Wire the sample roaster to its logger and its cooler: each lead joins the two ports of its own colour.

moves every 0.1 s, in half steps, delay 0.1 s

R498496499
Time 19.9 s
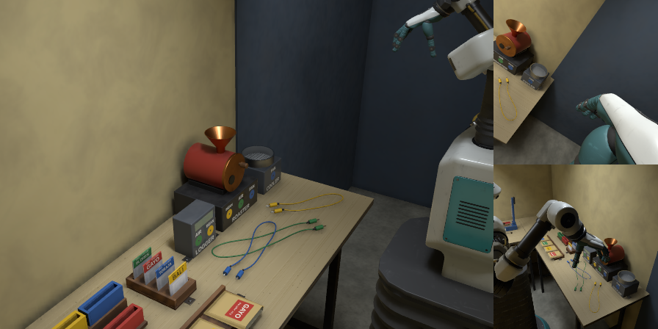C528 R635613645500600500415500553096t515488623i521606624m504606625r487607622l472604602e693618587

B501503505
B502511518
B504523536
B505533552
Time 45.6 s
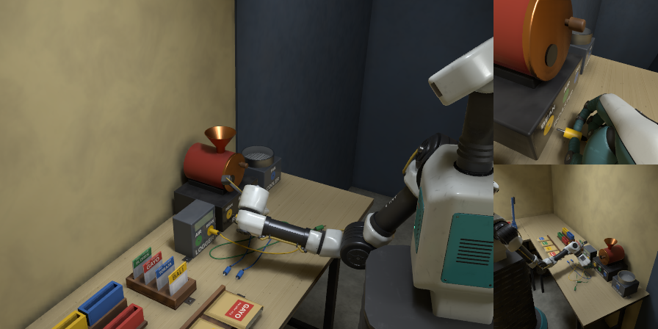C528 R500732586460589523550500586002t518534606i520557608m506545563r490543556l478542551e578705519

hold
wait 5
R500496500
R495496504499502498500
R493496504
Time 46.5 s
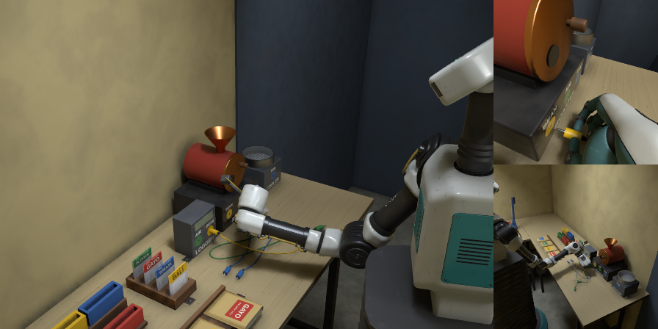C528 R500732587460589523550500586002t518534606i520557608m506545563r490543556l478542551e578705520

R493496504499502498500
R494498502
R494496502t502508496i500492495l500500499
R496496501
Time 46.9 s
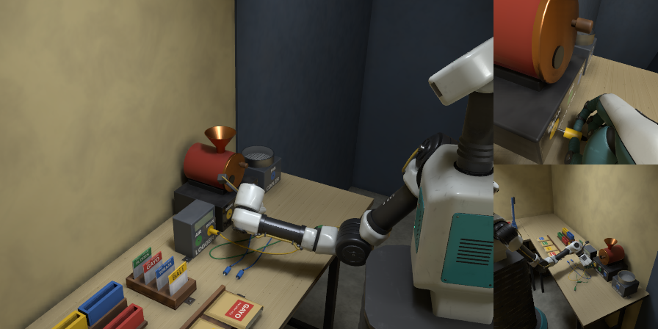C528 R498732588462589523551500586002t518534606i520557608m506545563r490543556l478542551e575704520

R496496501
hold
hold
hold
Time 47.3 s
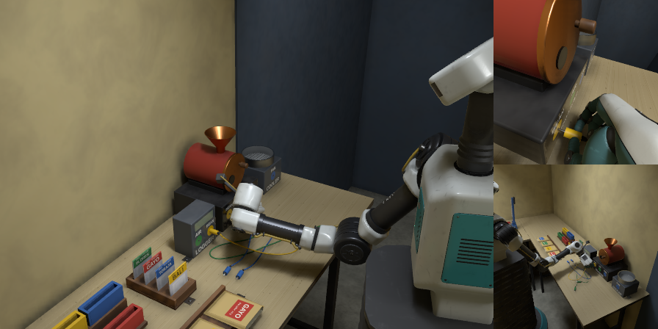C528 R497732588462589523551500586002t518534606i518557608m506545563r490543556l478542551e574703521

R496494501t503515492i503486491m500500501r500500501l501500501
R492494502t504523485i505479484
R488494503t504527482i506476481
R486494502t504528481i506475480
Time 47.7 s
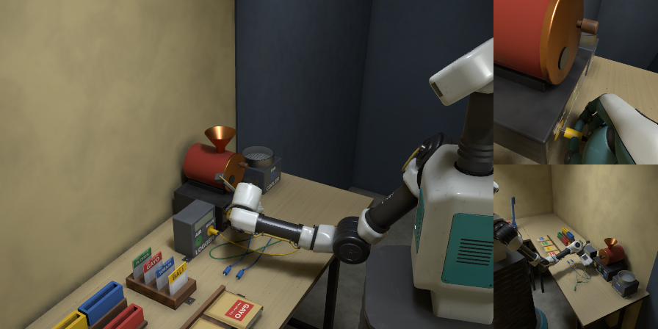C528 R497732589462590523551500586001t518534606i518557608m506545564r490543557l478542551e574703521

R486494502m500500499r500500499
R485492500t505527481i507474479
R482492501l500500499
R477492500
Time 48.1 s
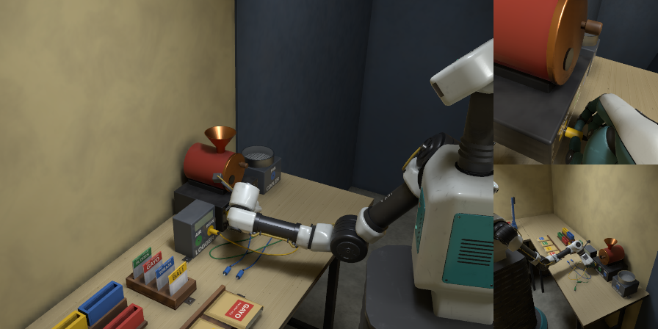C528 R495732589462590523552500586000t517536606i518558608m506545563r490543556l479542551e572701521

R475490501
R477490498
R479490498t504525481m500501500
hold
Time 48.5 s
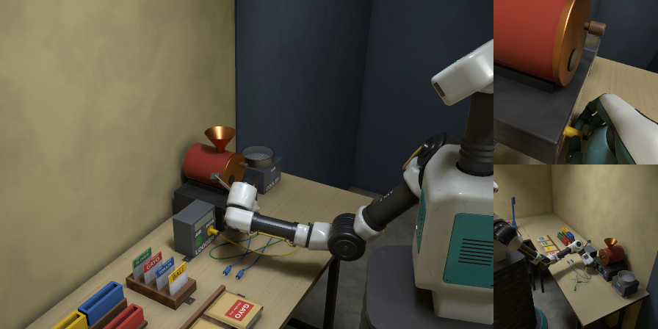C528 R494732589463590523552499585000t517537606i518559609m506545563r490543556l478542551e570700521

hold
hold
R487492499499496504500
R496494499500494506500
R502496499
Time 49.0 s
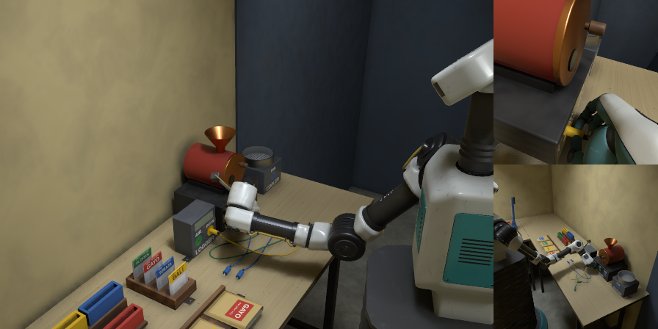C528 R494731589461589523552501586000t516538606i518560609m506545563r490543556l478542551e570700521

R506496498
R506496498
hold
hold
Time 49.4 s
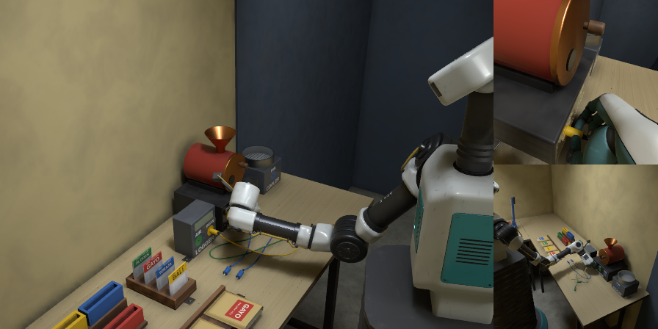C528 R494732589460589522550501586000t517537606i518559609m506545563r490543556l478542551e572702521

hold
Rt503520486i505477484
Rt501507496i502491496
Rt500499500i500501500
R503496497t499497500i499504500
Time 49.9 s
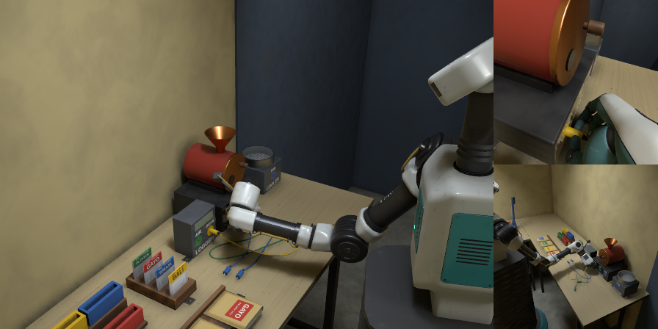C528 R494732589460589522550501587001t518536606i518559609m506545563r490543556l478542551e572702521

Rt500495501i499506500
Rt500492500i499508499m500499505r500500503l500499503
R501496498i500505499m500498507r500499504
Rt500497499i500502499m500498507r500498507l501498506
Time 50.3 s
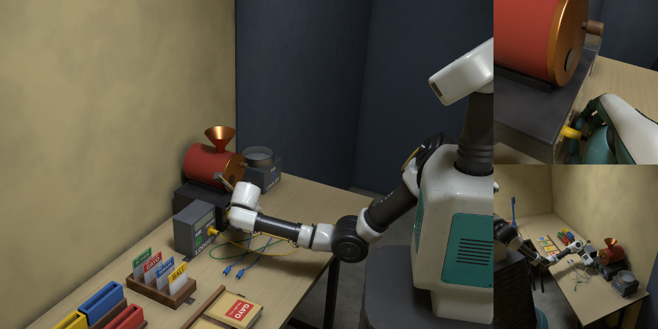C528 R495732589460589522550501587009t518531607i517565609m506545564r490542557l478541551e573702521

Rm500500506r500499504l500499503
Ri500499500m500500504r500500504
R501494498m500500503r500500502l500500502
R503488497r500500502
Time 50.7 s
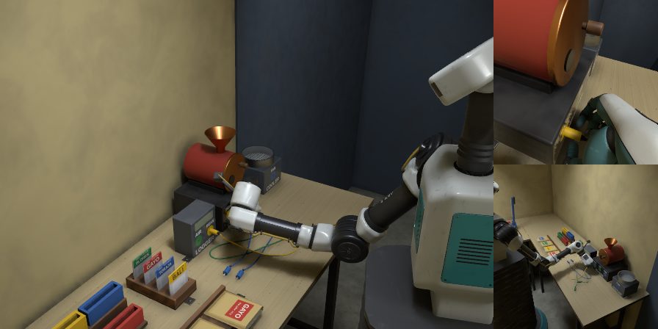C528 R495731589460589522550501587012t518528606i517567608m506544572r490541563l478540556e573702521

R505482496r500500502
R511474495498494501500l501500502
R517470493496486501500r500499501
R524470495492476502500
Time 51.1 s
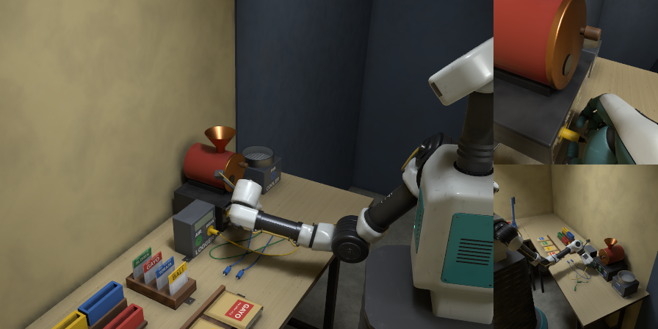C528 R495729589459589521549501587012t518528606i518566608m506543574r490541565l478539558e574702521

R530474496488464503500
R534480496485452504500
R534486496483446505500
R534490496482442503500
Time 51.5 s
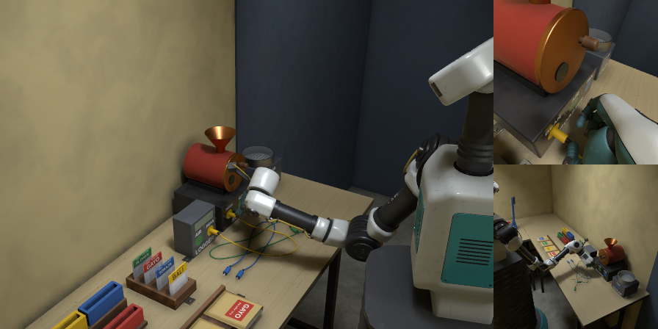C528 R501724588454589504527509596012t518528606i518566608m506543574r490540566l479539559e585706528

R534490496484442501500
R534492496485442500500
R535492498485442498500
R538496502487440498500
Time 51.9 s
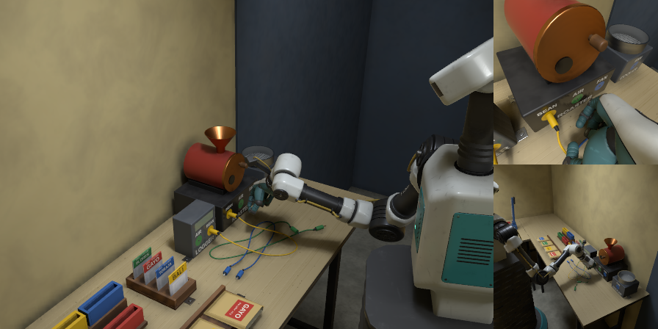C528 R508723586457587476487520597012t518528606i518566608m506543574r490540566l479539559e604701545

R539498505489440497500
R540500507493440498500
R540498509495442497500
R540500509498442499500
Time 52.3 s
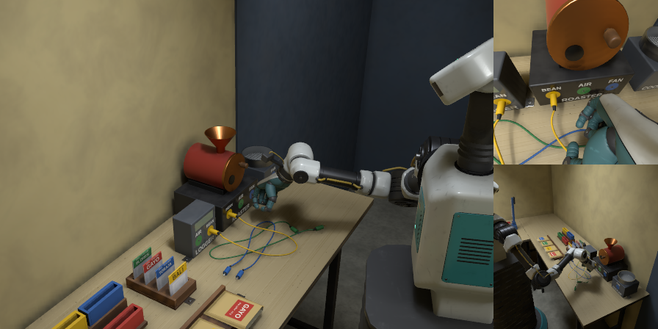C528 R516723586474585454449528581012t518528606i518566608m506543574r490540566l479539559e619686563

R540500507498442501500
R538502504499442502500
R538500504501440504500
R536502502502440508500
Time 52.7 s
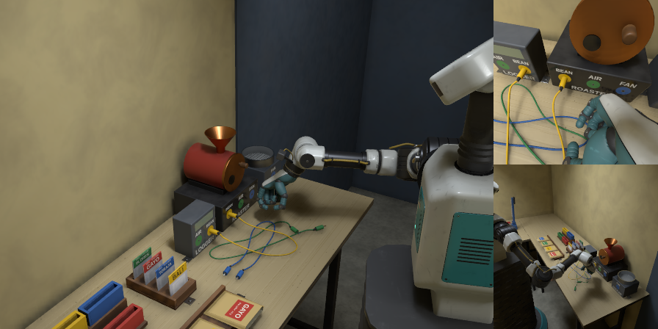C528 R525724587495585447421529553012t518528606i518566608m506543574r490540566l479539559e624672571

R532504501503440510500
R527510499503440510500
R522514498501440512500
R520516496500442515500
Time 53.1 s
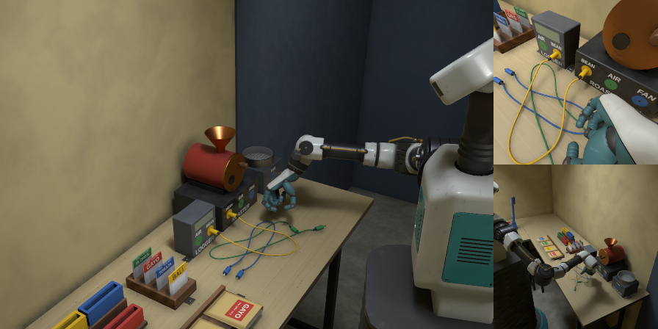C528 R532726588512586450404523516012t518528606i518566608m506543574r490540566l479539559e621670573

R518518499499442517500
R518518499497442518500
R518516499496442516500
R518514497496446516500
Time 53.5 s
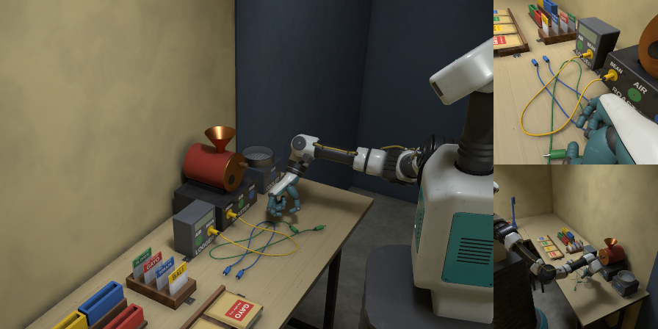C528 R536730588521587456404512476012t518528606i518566608m506543574r490540566l479539559e613676570

R513512496496456514500
R512508497495468510500
R508504498497480505500
R506500498501490502500
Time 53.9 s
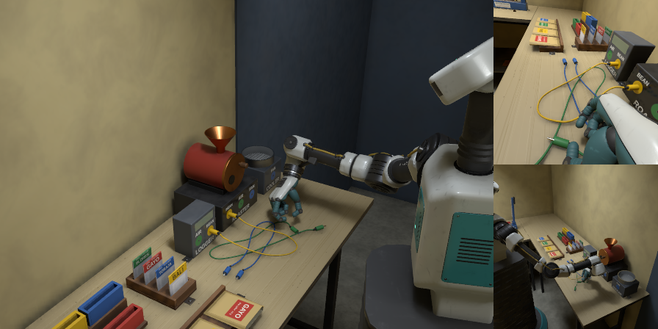C528 R539733588526588460415501447012t518528606i518566608m506543574r490540566l479539559e602679567

hold
hold
R505500494500500500500
R509508489
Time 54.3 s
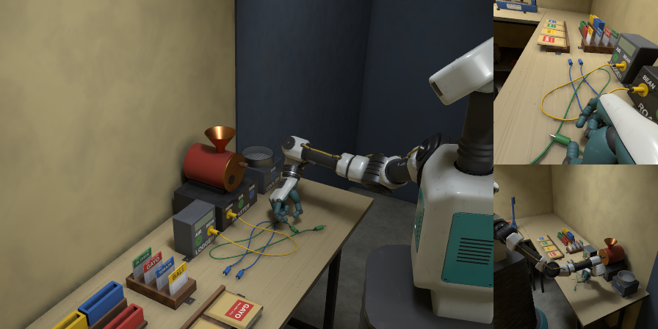C528 R540734588527588462418500443012t518528606i518566608m506543574r490540566l479539559e600679567

R514522483
R515532481500502500500
R510532485
R505526490
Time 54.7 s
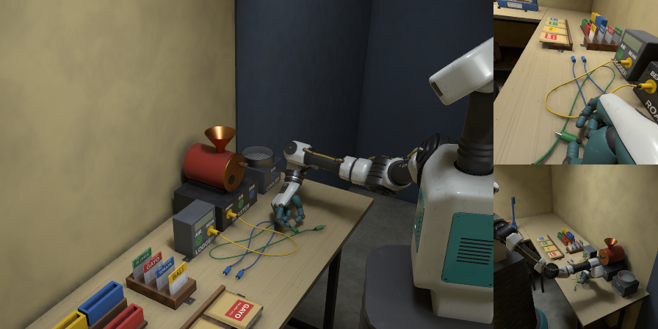C528 R542738586527588461418500443012t518528606i518566608m506543574r490540566l479539559e603681566

R503514495
R501506496
R501500498
hold
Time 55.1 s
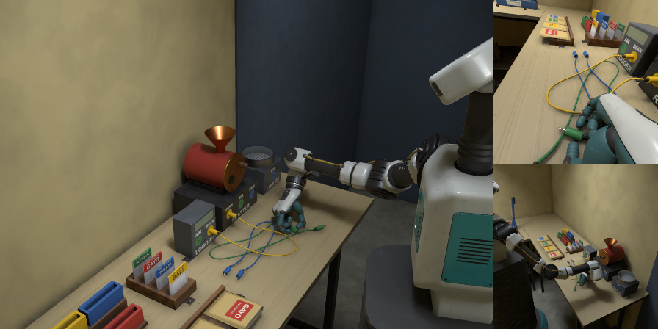C528 R542743585527588461417500444012t518528606i518566608m506543574r490540566l479539559e603683565

hold
hold
R501496498t500505500i500495500
R501494498
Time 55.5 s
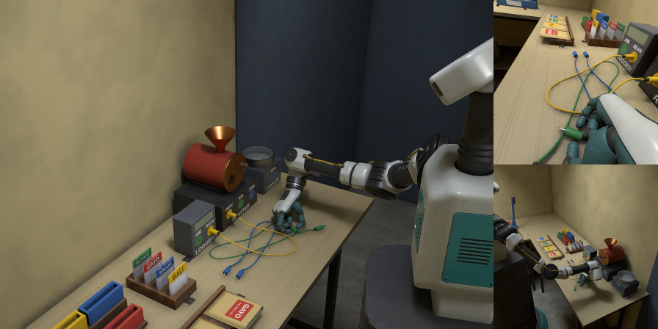C528 R542743585527588461417500444011t518528606i518566608m506543574r490540566l479539559e602683565

hold
Ri501495500
Rt500501500i501495500
R501498498t500502500i501495500
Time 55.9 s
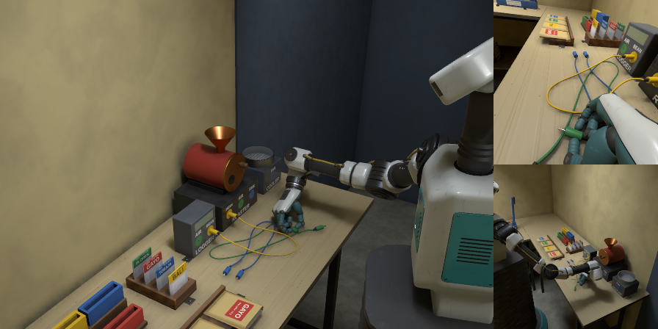C528 R542742585527588461417500444004t518533606i518560608m506543574r490540566l479539559e603683565

Rt500500499i500499499
Rt500504498i500496497m500500498r500500498l500500498
R503498497t501507496i501493495m500500497r500500497
Rt501508497m500500497l500500497
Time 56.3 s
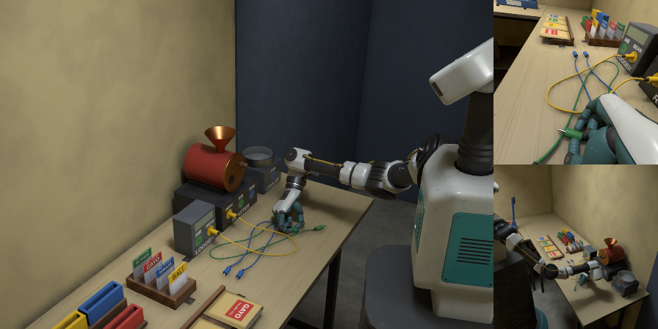C528 R542743585527588461417500444002t518533605i518558607m506543573r490540565l479539558e602683565

Rt501508497i502491497m500500497r500500497
Rm500500497r500500497l501501498
R501494498m500500497r500500497l501501498
R501488496m500500497r500500497l500501498
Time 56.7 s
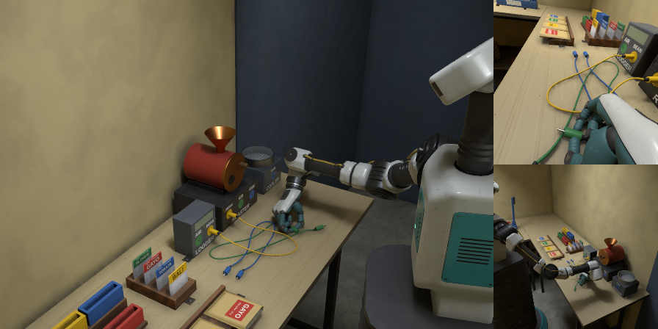C528 R542743585527588461417500444001t518534606i520557608m507543569r490540561l479540555e603683565

R499478498501504498500
R498468499501512496500i500492495m500500497r500501497l500500498
R494464502502524491500
R492464502504536486500m500501497l500501498
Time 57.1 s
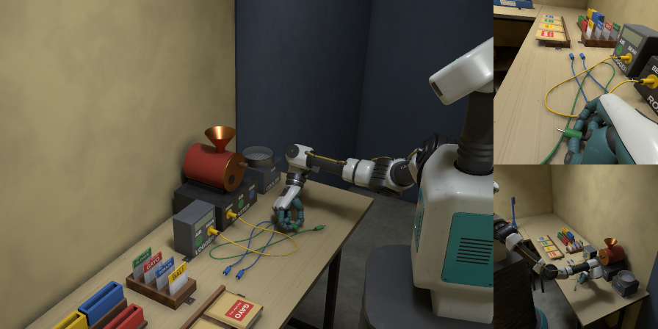C528 R542738585527588460414503448001t518534606i519557608m507543565r491540558l479541553e605682566

R489466505505546482500
R487470506504552478500r499501499l500501499
R485474506502554477500
R485474506500556477500
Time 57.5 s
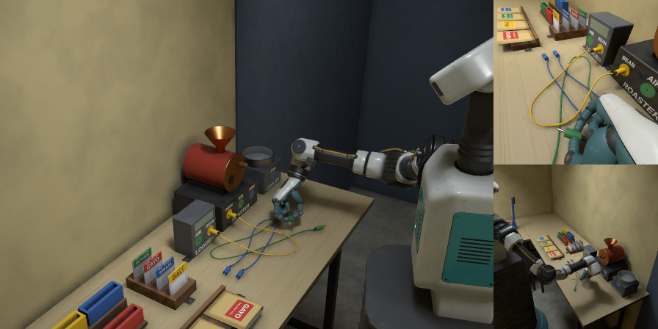C528 R539733586525585454404516479001t518534606i518557608m507544563r490541557l478542552e614677569

R486474508498558480500m500501500r500502499l500500499
R486474508496558480500
R486476508495558483500
R484478509494558485500
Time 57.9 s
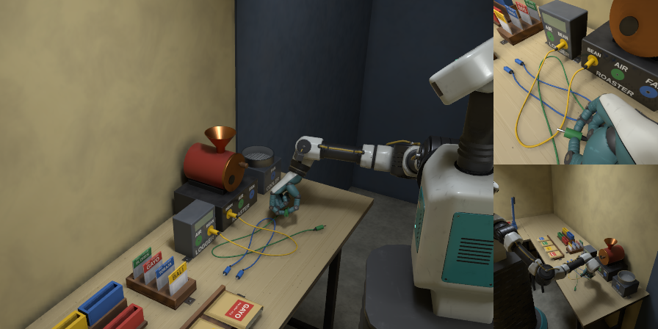C528 R536728588517581444406531517002t518534606i518557608m507545563r490543556l478542551e620672572

R484484509492558488500
R482488509493558490500
R479492508495560491500
R477494509496560493500
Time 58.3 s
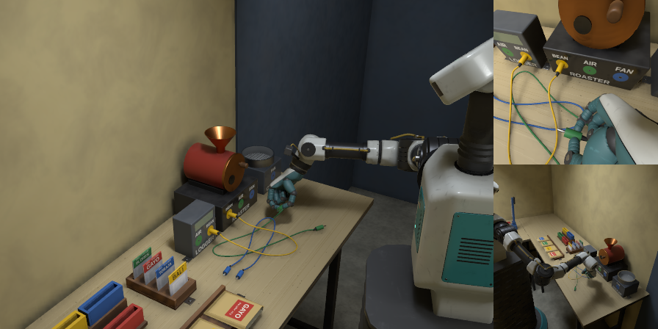C528 R532725590499577437423540550002t518534606i518557608m507545563r490543556l478542551e624667574

R477496509497562497500
R479498508499562498500
R479498506502560499500
R479498506504560501500
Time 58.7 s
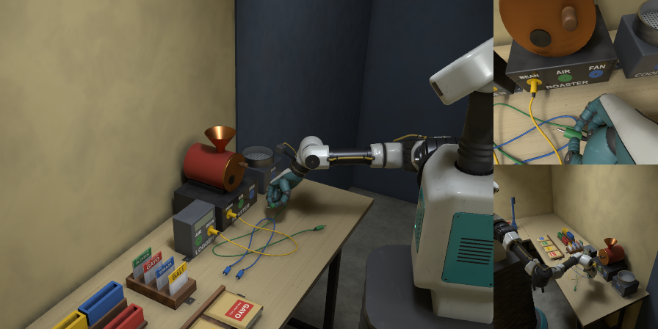C528 R526725593474577442452542577002t518534606i518557608m507545563r490543556l478542551e627667573

R480500504508560500500
R482504503510560499500
R480506502512560499500
R480508502514560498500
